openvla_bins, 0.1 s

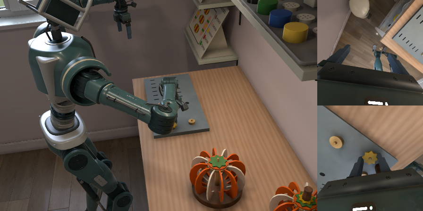R 59 81 1578, 7 81 59, -56 52 -65, 40. L -184 -396 1915, 7 80 59, 50 48 -72, 110. Base. Camera 1902, -7 -81 -59

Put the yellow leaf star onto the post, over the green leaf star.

128 127 127 128 128 128 2 128 128 128 128 128 128 255 128 128 128
